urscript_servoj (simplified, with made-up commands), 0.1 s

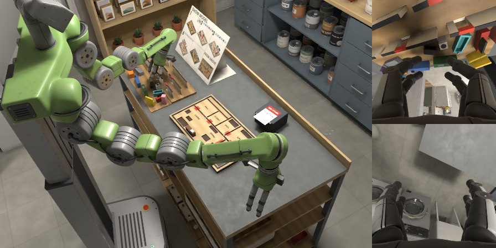R joints 26 53 28 31 121 147 54, 624 -465 299, 0 0 -100, 76 64 0, 126, tips 18 -74 147, 18 74 147, -18 74 147, -18 -74 147. L joints 41 18 55 13 31 -134 93, 366 541 99, -46 1 -89, -7 -100 2, 49, tips 18 33 147, 18 -32 147, -18 -32 146, -18 32 146. Torso joints 793. Base. Camera 327 -1055 1353, 8 68 -73, 97 -21 -10
right: servoj([0.4620, 0.9334, 0.4874, 0.5391, 2.1140, 2.5614, 0.9489])
right: rq_move(0)
right: set_thumb([0.018, -0.074, 0.147])
right: set_index([0.018, 0.074, 0.147])
right: set_middle([-0.018, 0.074, 0.147])
right: set_ring([-0.018, -0.074, 0.147])
left: servoj([0.7075, 0.3057, 0.9592, 0.2336, 0.5457, -2.3415, 1.6246])
left: rq_move(156)
left: set_thumb([0.018, 0.033, 0.147])
left: set_index([0.018, -0.032, 0.147])
left: set_middle([-0.018, -0.032, 0.146])
left: set_ring([-0.018, 0.032, 0.146])
set_torso([0.793])
set_base([0.000, 0.000, 0.0000])

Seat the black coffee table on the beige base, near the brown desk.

left: servoj([0.7198, 0.3605, 0.8829, 0.2332, 0.5004, -2.3007, 1.6143])
left: set_index([0.018, -0.033, 0.147])
set_base([0.000, 0.000, -0.0002])
